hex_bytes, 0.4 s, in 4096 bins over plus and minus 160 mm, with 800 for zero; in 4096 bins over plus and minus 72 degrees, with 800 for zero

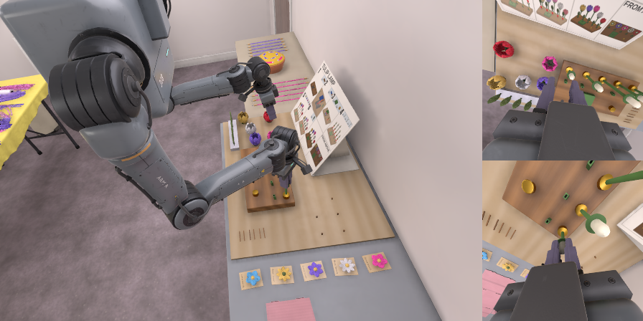R 50 801 636, 0 100 0, 59 0 81, 12. L 26 718 928, 17 98 3, 18 0 -98, 30. Base. Camera 928, -10 72 69, 99 13 0

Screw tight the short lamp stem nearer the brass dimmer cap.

8007FE80480080AD7DFF0800800800800800800AEA800800800
